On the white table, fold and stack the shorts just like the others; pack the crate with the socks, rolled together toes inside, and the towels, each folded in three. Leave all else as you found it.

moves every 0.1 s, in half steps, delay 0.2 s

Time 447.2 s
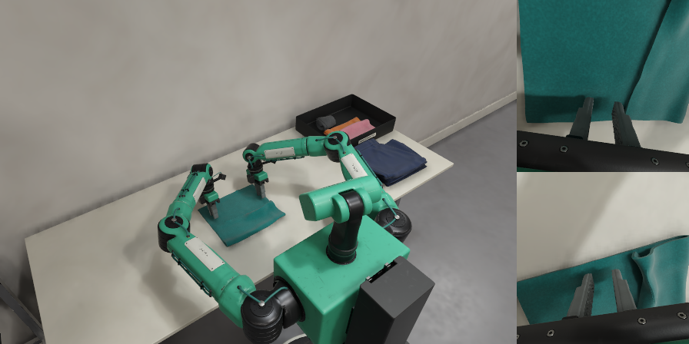C541 R491794545516596477555472422025e570717533 L441795514516596477555472421026e425728434

R487496513508500504504e484496495 L489498509508500504503
R476496531515500509506 L479498521513500511505
R467494540517500511500 L470496524517500513500
R465496544517500513503 L468494524517500513503
R465496542517500513500 L470494524517500511500
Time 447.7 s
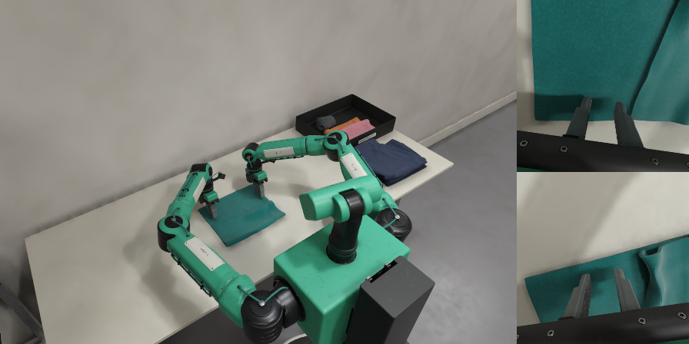C541 R488794549513598482556478420031e568716532 L439795516513598482556478420031e424728434

R472496536517500511500 L474496524517500511500e500494498
R478498527513500509500 L481498521513500509500e506494506
R485500519510500507500 L487498515510500507500
R491502513506500504500 L491502511508500504500
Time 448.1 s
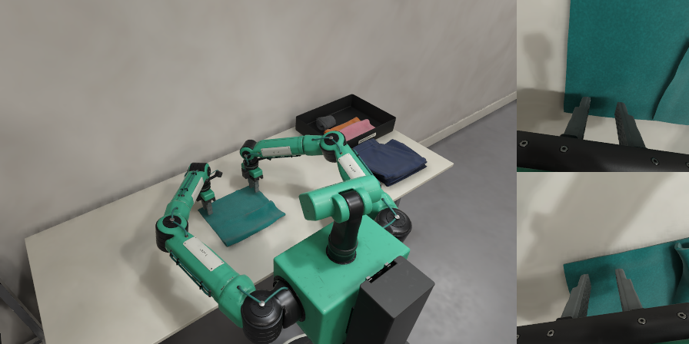C541 R481793558504600495558494418034e565716531 L432795523503600495557494418034e424725433

R493502510506500504503 L491502509506500504500
R496502504 L496502506
hold
R502498498
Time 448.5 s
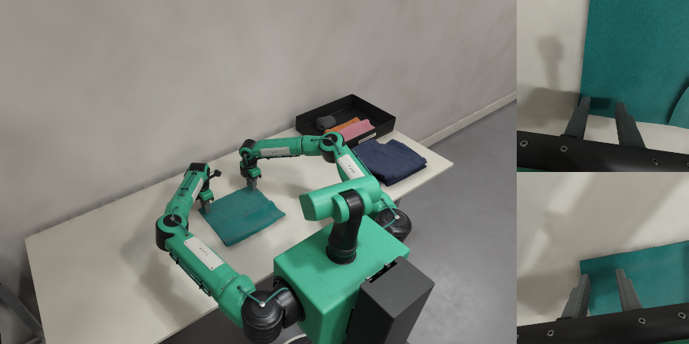C541 R478794561500600500558499418037e564717531 L430796526500600500557500418034e424726434

hold
hold
hold
R503494492500500500497
R505488486
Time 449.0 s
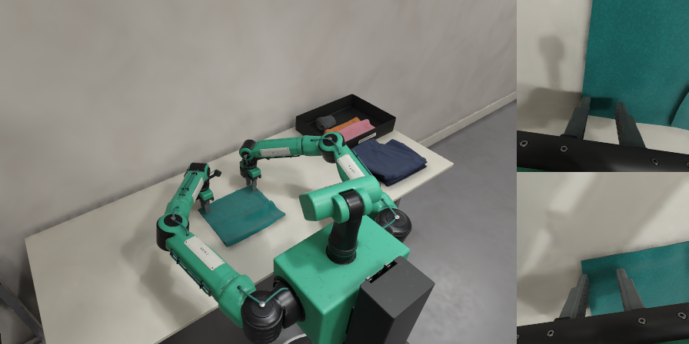C541 R478794561500600500558500418037e564717531 L430796526500600500557500418034e424726434

R507484480502500500496
R510484475502500500494
R512484467500500500500
R517484459500500500496e516478501
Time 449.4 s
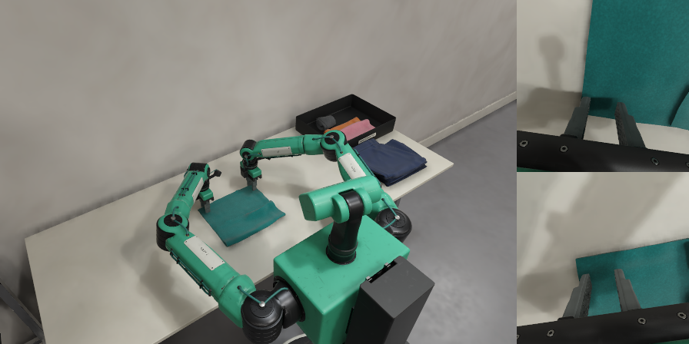C541 R480792558500600500558500418028e567714531 L430796526500600500557500418034e424726434

R519482447 L500498498
R522482439500500500496
R522486437
R524490443498500500497
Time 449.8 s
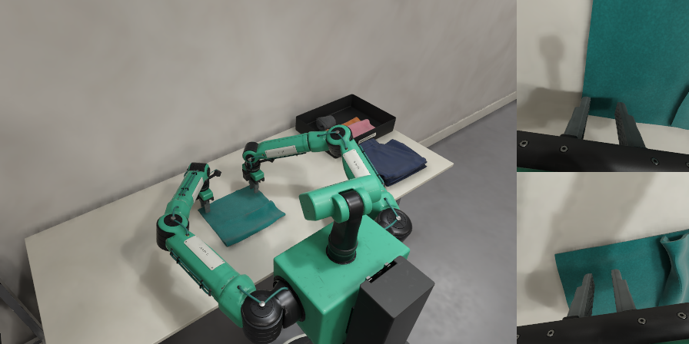C541 R483789548500600501558500418020e572708532 L430796526500600500557500418034e424726434

R524494445
R523498449
R521502451
R521504453500500500495
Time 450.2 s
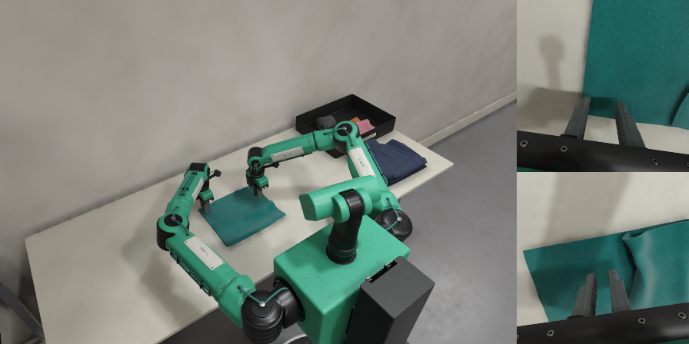C541 R488788537500600500558500418017e578705532 L430796526500600500557500418034e424726434

R519504461
R516504467e506496500
R513506477e502498500
R509510483e498502500
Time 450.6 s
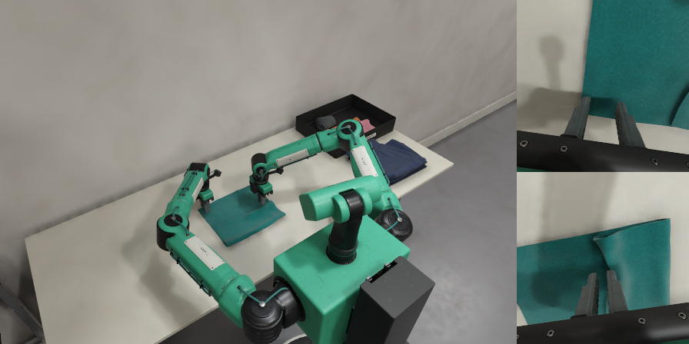C541 R492790529500600500558500418012e580703532 L430796526500600500557500418034e424726434

R509512489
R507512488
R507510488
R507508488
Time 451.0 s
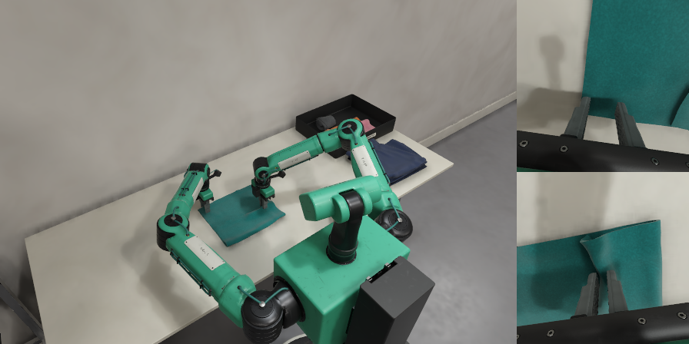C541 R494792526500600500558500418012e581703532 L430796526500600500557500418034e424726434

R509506489
R509504487
R509504487
R509504489
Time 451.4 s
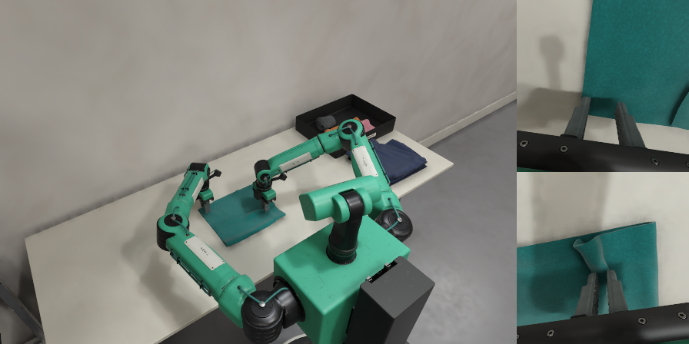C541 R495794524500600500558500418012e581704533 L430796526500600500557500418034e424726434

R509502489
R507502488
R504500492
hold
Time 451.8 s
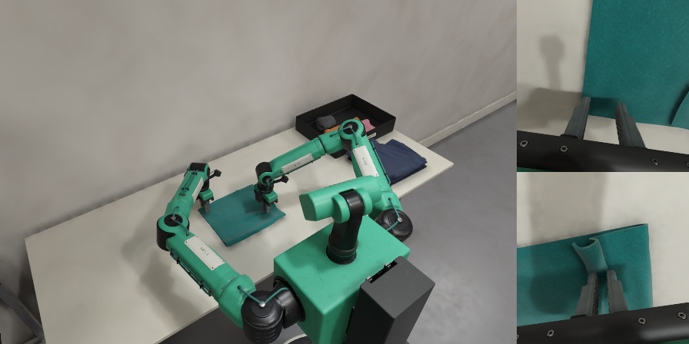C541 R496795522500600500558500418012e582704533 L430796526500600500557500418034e424726434

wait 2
R500500500
R498502502
R496504504
R496502504
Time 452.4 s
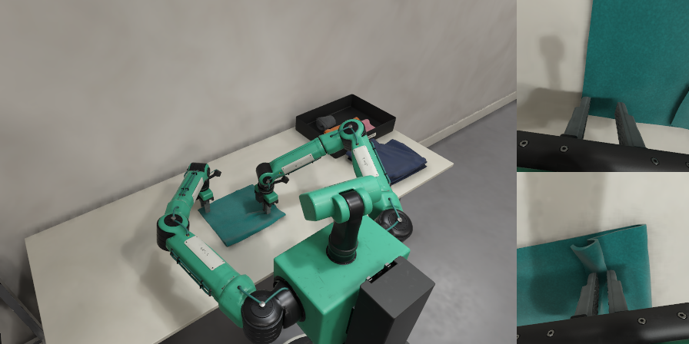C541 R497795522500600500558500418012e582704533 L430796526500600500557500418034e424726434

R496502506
R496502506
R496502508
R496500508
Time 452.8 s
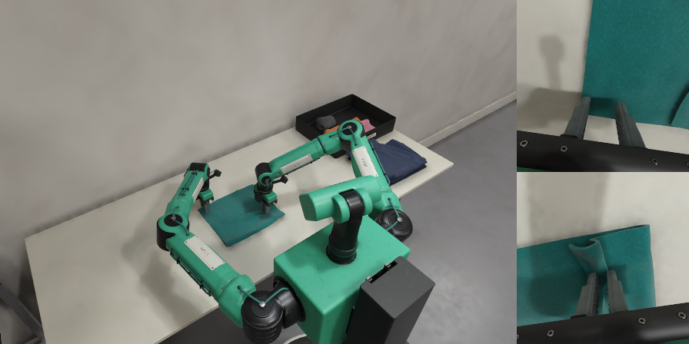C541 R496796523500600500558500418012e582705533 L430796526500600500557500418034e424726434

R494500508
R493500510
R493502510
R493502512
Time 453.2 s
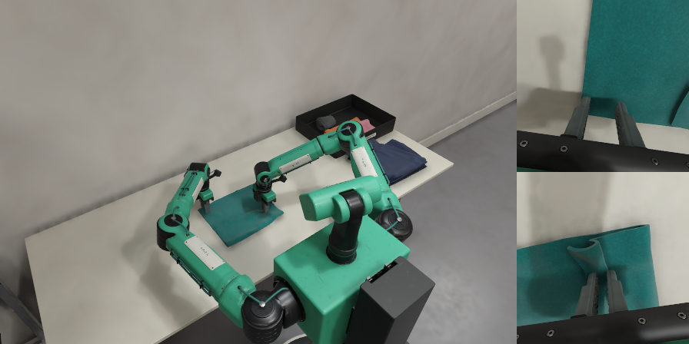C541 R494796526500600500558500418012e580706533 L430796526500600500557500418034e424726434

R491500511
R491500513
R491500515
R491500517
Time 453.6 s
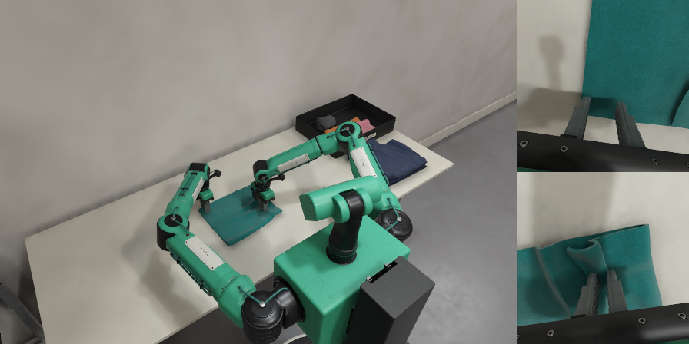C541 R493797528500600500558500418012e579707533 L430796526500600500557500418034e424726434

R491498519
R489498521
R488498523
R490496523e484502497
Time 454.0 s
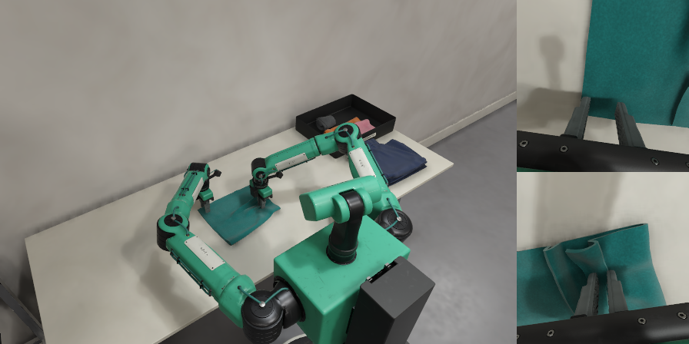C541 R491796532500600500558500418012e578708533 L430796526500600500557500418034e424726434

R495496516e488500497
R498498506
hold
hold
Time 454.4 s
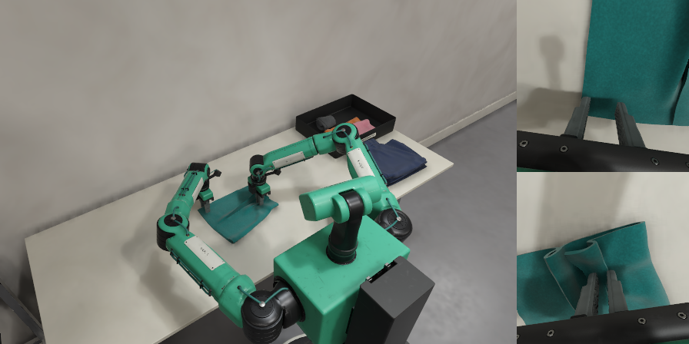C541 R489796536500600500558500418012e576708533 L430796526500600500557500418034e424726434

R493496514500500500506
R486494531500500500511
R481494545
R481494549500500500504
R479492553
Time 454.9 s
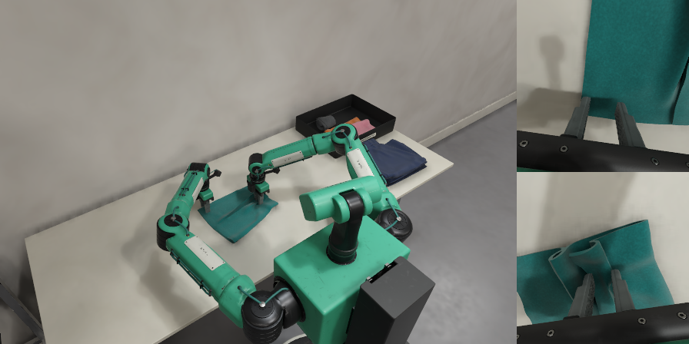C541 R487795540500600500558499418023e574710533 L430796526500600500557500418034e424726434

R479492551502500500505
R479494547
R483494543
R486498537
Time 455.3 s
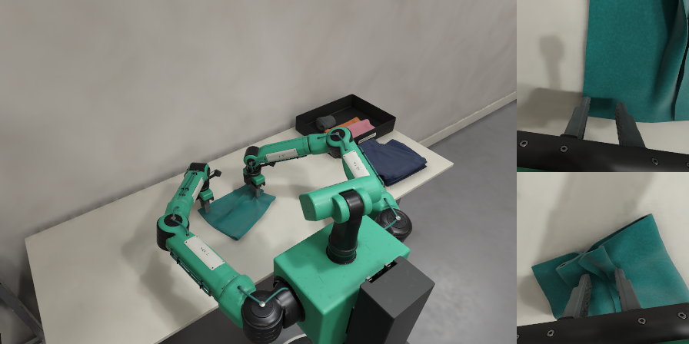C541 R483794550500600499558499418033e571712532 L430796526500600500557500418034e424726434

R488502531500500500504
R488502525
R489502521
R495502512
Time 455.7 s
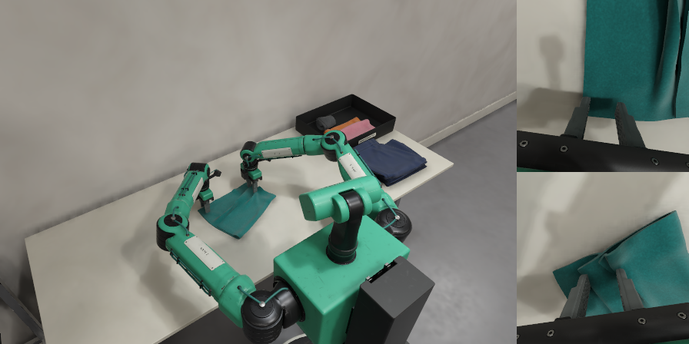C541 R479794559501600499558499418037e565716531 L430796526500600500557500418034e424726434

hold
hold
R500490500
R500482500
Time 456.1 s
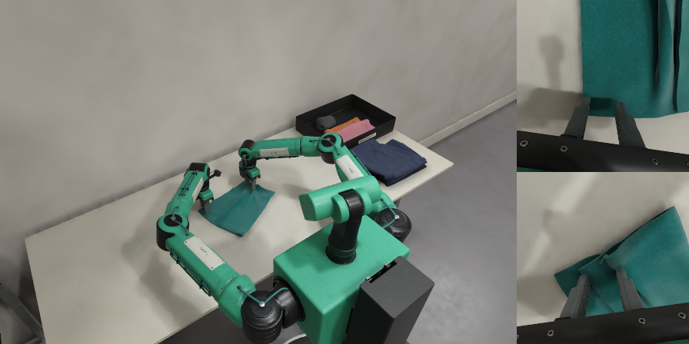C541 R478795562501600499558499418037e563717530 L430796526500600500557500418034e424726434

R500478498
R500480498
R500484498 L500498498
R498490498
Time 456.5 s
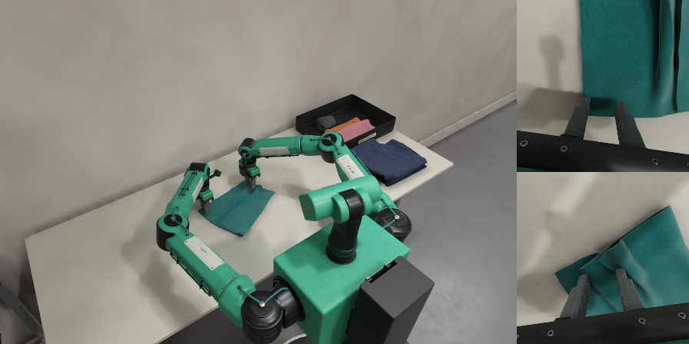C541 R478792562500600500558499418036e563716530 L430796526500600500557500418034e424726434

R494494502502494502500 L500498500502496500500
R490496505502486502497 L502498500502494500500
R483498509500482500500 L500498498500494500500
R479500511500482500497 L500498498500494500500
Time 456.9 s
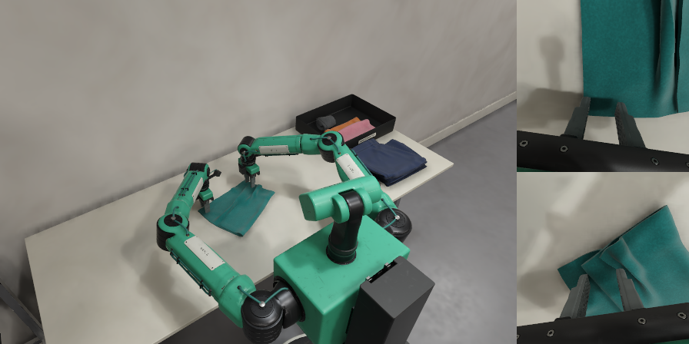C541 R477790562500600500559500419036e563715530 L430796526500600500558500419034e424726434

R475502514500482500500 L500500500500492500500
R475500514500482500500 L500500500500492500500
R479500511500482500500 L500498500500494500500
R486502507500484500500 L500498500500494500500
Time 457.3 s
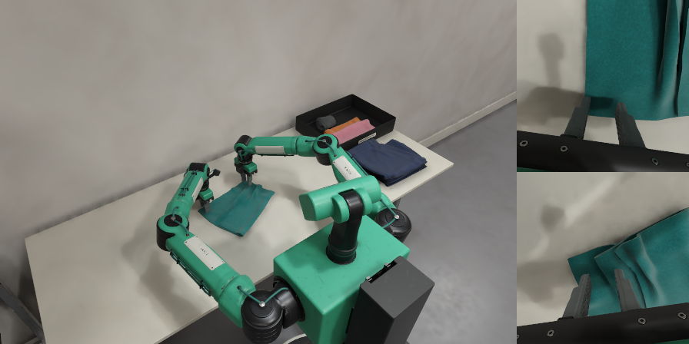C541 R472790566500600500570500429032e555719527 L430796526500600500563500422034e424726434

R490504505502490500500 L502500500500494500500
R494504504 L500500500500494500500
R496508502 L500500502500492500500
R498512500 L500500502500492500500
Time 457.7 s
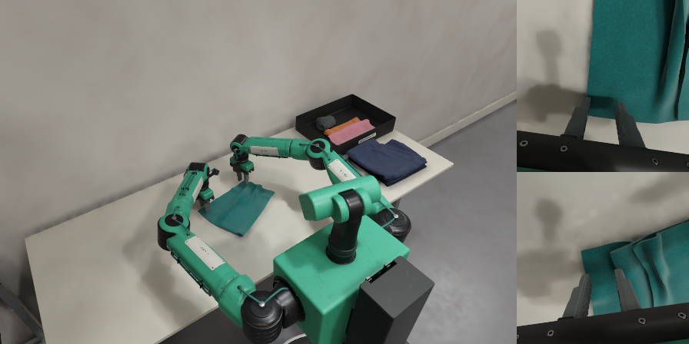C541 R469791567500600500576500436032e552721526 L430796527500600500566500425034e425726434

R498516498 L500500502500494500500
R500514498 L500500500500494502500
hold
R502500498 L500498498
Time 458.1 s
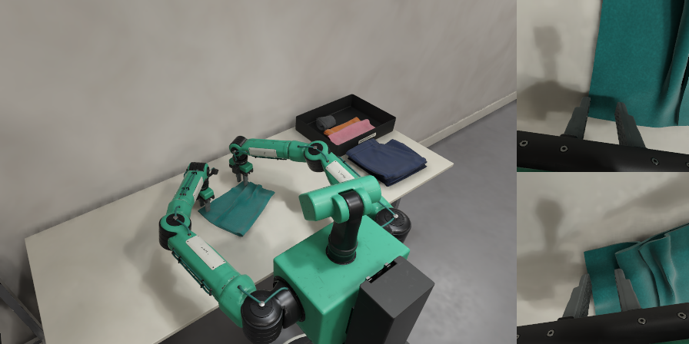C541 R467794568500600500577500436032e550724525 L429797528500600500570500428034e426727435

hold
hold
R502502498 L502502498
R502506496 L502504498
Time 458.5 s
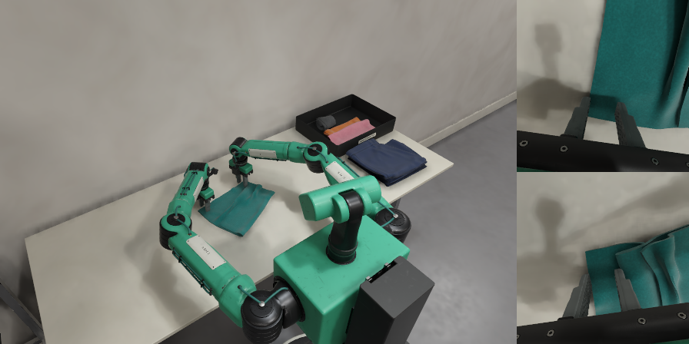C541 R467795568500600500577500436032e550724525 L429797528500600500571500429034e426727436

R504508496 L502506496
R504506496 L502506496
R502506498 L502506496
R502508496 L502506496
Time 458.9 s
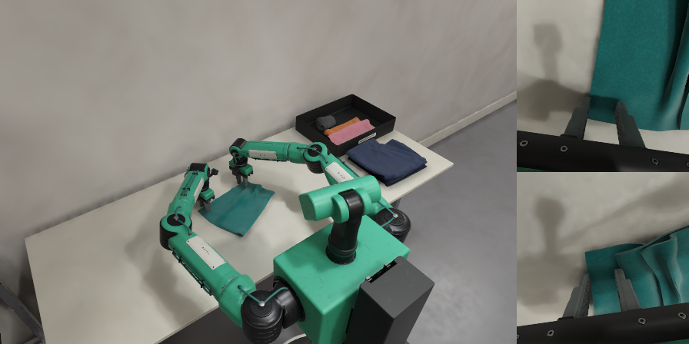C541 R467797568500600500577500436032e550725525 L429798528500600500571500429034e426727436

R502508496 L502506496
R502508496500500500497 L502506496
R502510496
L502502498
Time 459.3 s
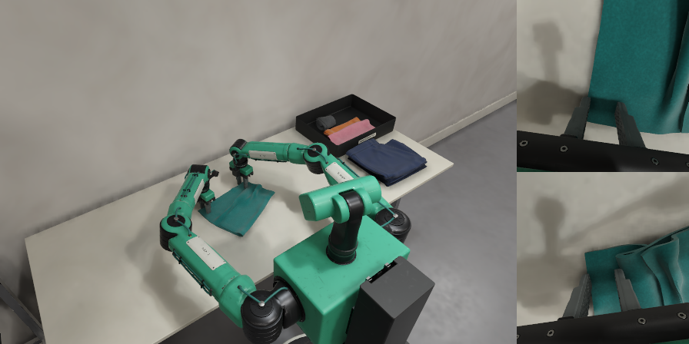C541 R467797568500600500577500436032e550725525 L430800527500600500571500429034e426728435

R502508498
hold
hold
R502508498500500502503
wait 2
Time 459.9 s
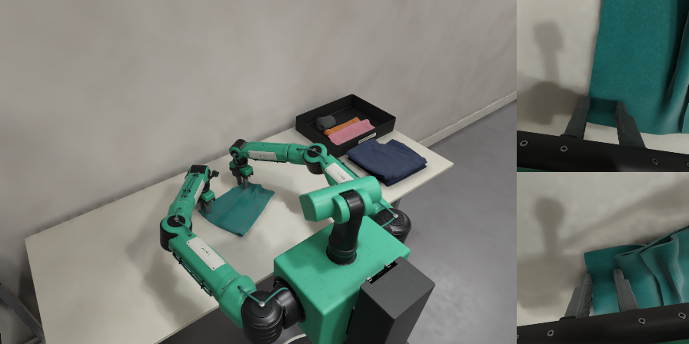C541 R468798568501600500576500436029e549726525 L430800527500600500571500429034e426729436

R502508496500500500497
R502508496498500498500
R502508496496498496500
R502508496496498496500
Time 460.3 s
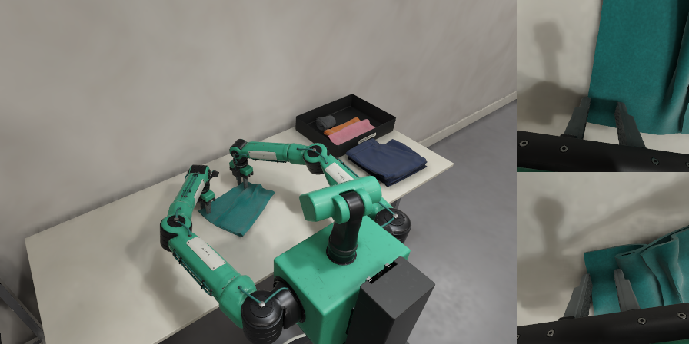C541 R468798568501600499576499435029e549726525 L430800527500600500571500429034e426729436

R502508496496500496500
R504508496496500496500
R504508496496500496497 L502502498500500500494
hold
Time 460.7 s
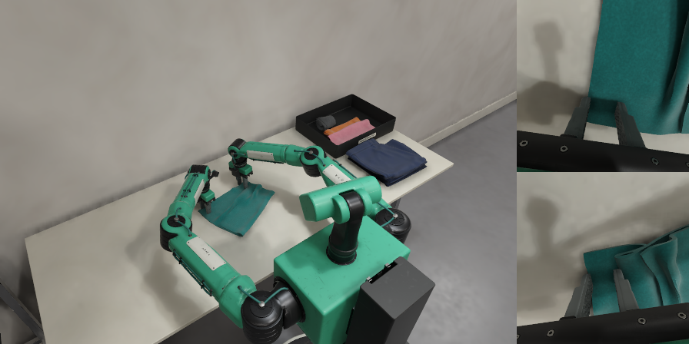C541 R468798568504600497576495436029e545727523 L430800527500600500571500429034e426729436

R506508494498500498494 L502502496500500500496
L504502496
R506508494500500500497 L504502494500500500495
R506508494 L504502494
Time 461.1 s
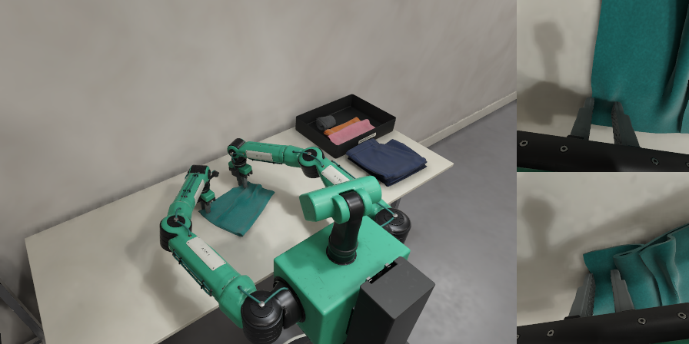C541 R468798567505600496576493436022e545728522 L430800527500600500571500429024e426729435

R508508493500500500495 L504502494500500500496
L504502494
R506508494498500498495 L504504494500500500495
R506508494 L506504494
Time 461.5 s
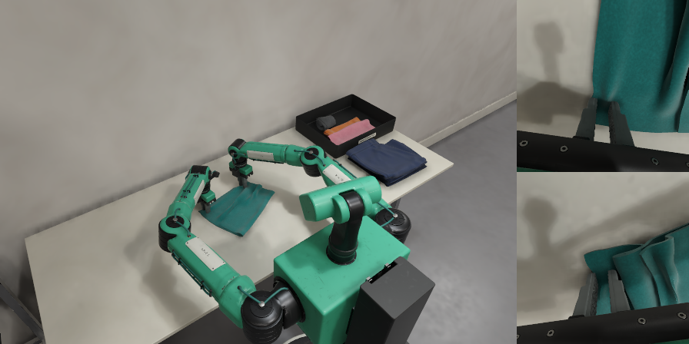C541 R468798567505600496576494436016e547727523 L431800526500600500571500429016e425728435

R506508492498498498496 L506504494500500500497
R508508493
R508508495500500500497 L504504496500500500497
R508508495 L504504494
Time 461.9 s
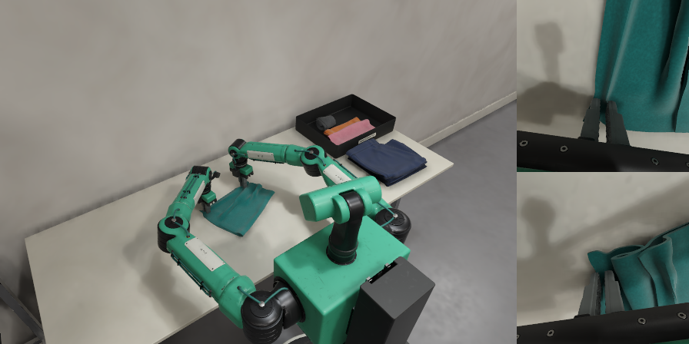C541 R469798566505600496577493436007e547727524 L431800526500600500571501429009e424728434

L504504494
R506508494 L504504494
R506508494 L504504494
R506508494500500498490 L504504494498500500490
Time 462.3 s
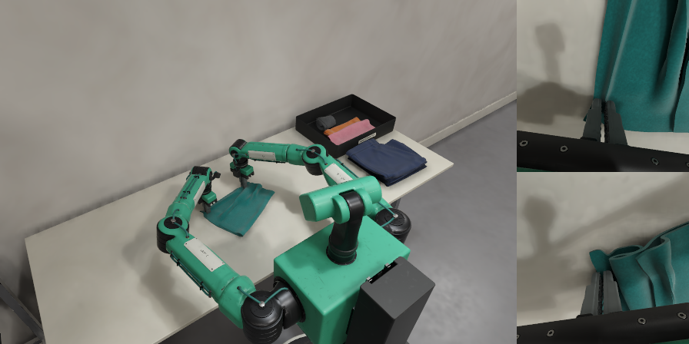C541 R470798566505600496576494436003e549726524 L432800525500600501571501429005e424728433

hold
hold
R504500498500500502500 L502498498
R504494498502500504500 L502492498500500500500
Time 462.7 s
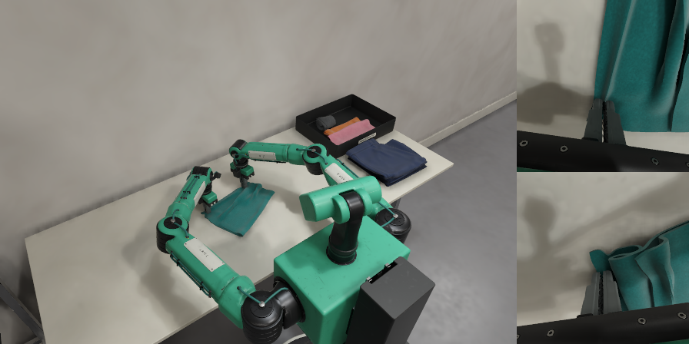C541 R470798565505600496576494436003e549726525 L432800525500600500571500430003e424728433

R502488498504500504500e506486502 L502486498e506490500
R502482498506500504500 L500480496
R500478498506500504500 L500478496500498500500
R500478498504500504500 L500480496
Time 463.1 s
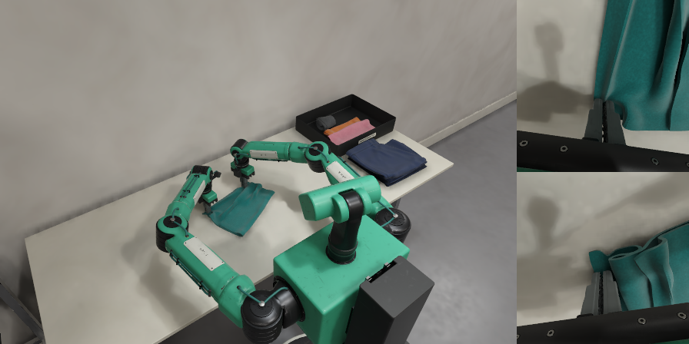C541 R470796566502600498576497435003e552723526 L432798525500600500571500430003e424726433

R500478500504498506500 L500478496502496502500
R500476500504496506500 L502476496504494504500
R498472498504496504500 L504474494504492504500
R496472496504494504500 L505472490504490504500
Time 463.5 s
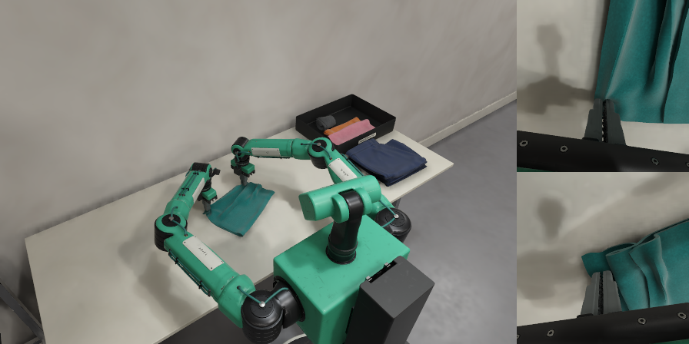C541 R470793566499600501577501436003e554720527 L432794525499600501573501431003e423724433

R494472498504494504500 L505472488504490504500
R494472498504494504500 L507470488504490504500
R494470498504496506500 L509472487504492504500
R496472498504496506500 L509472485504492504500
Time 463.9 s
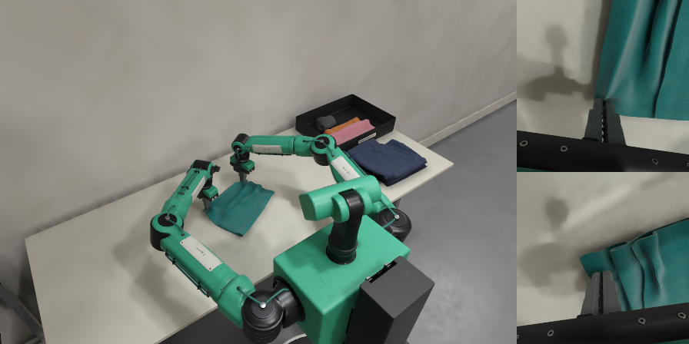C541 R468786566496600503580505440003e556716527 L433788523496600503578506437003e421720429

R496472498504494506500 L509472485504490504500e497478492
R498474496506494504500 L509474485504490504500
R500474498506494504500 L511474487504492506500
R500474496504492506500 L511476485504492506500
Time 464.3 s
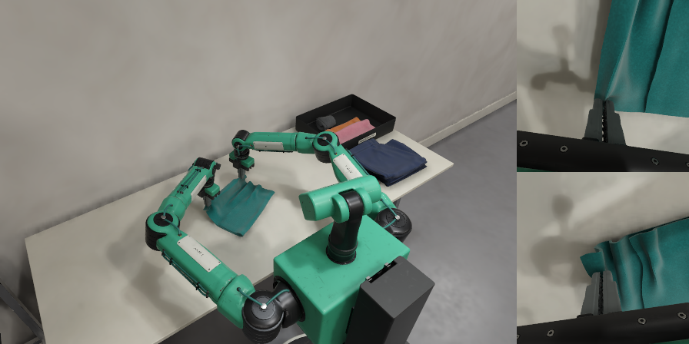C541 R467781565492599506581510443003e558713528 L435782520492600506581510443003e419715426

R502474496504492506500 L513476485504492506500
R504476494504492506500 L515474483504492506500
R506476492504494506500 L517476483504494506500
R507478490504494506500 L517478483504494506500
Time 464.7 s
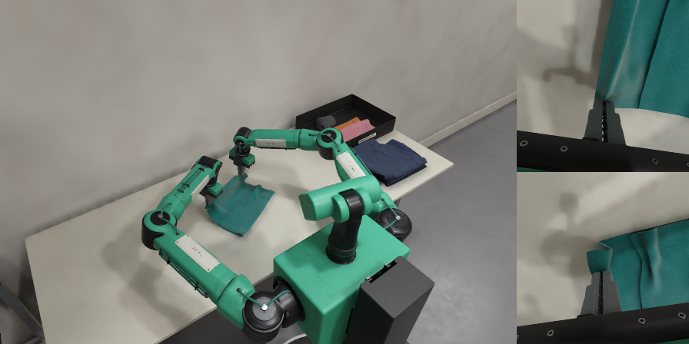C541 R467776565487599508584515447003e562710529 L438778517487599508584515448003e418711424

R505482490506492506500 L517482485504492506500
R504484492506492506500 L515484487504492506500
R506486494504494506500 L513488491504494506500
R506490494502496506500 L513490491
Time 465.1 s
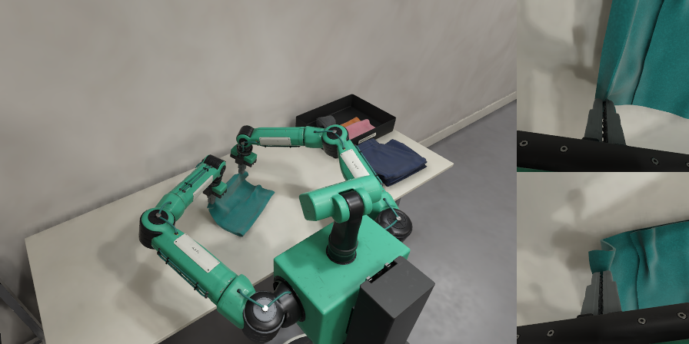C541 R468772563483598510586520452003e567707530 L441774514482598510586520452003e418707422

R508492495502498504500 L512492493502498504500
R508494495502498504500 L510492495502498504500
hold
L504498496
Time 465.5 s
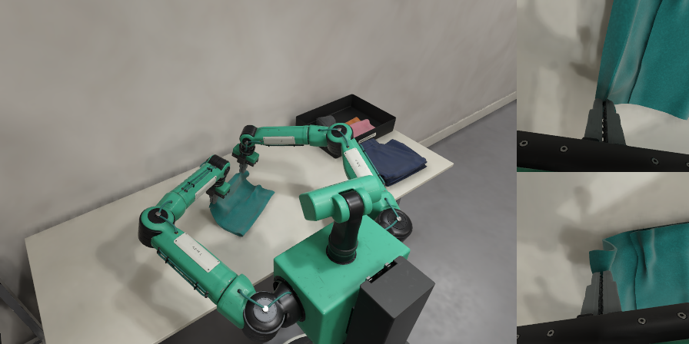C541 R469771562479597511586523454003e571706531 L443772513479597511586524454003e418706422

R500496498 Le504498504
hold
hold
hold
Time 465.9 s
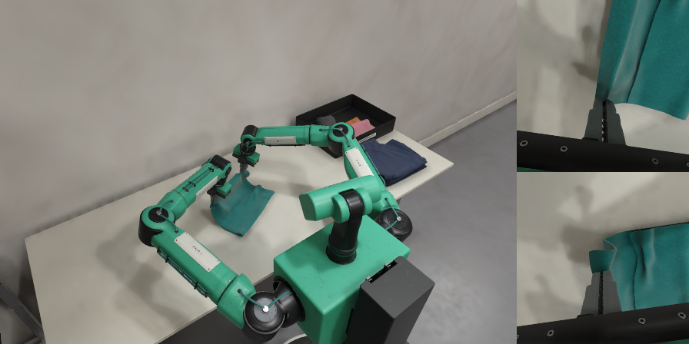C541 R469771562479597511586524454003e571706531 L443772513479597511586524454003e418705422

hold
R502494498502500502500 L502492496502500502500
R504488496 L504488496
R508482497502500502500 L506484494502500504500
R508480495502500502500 L506482494
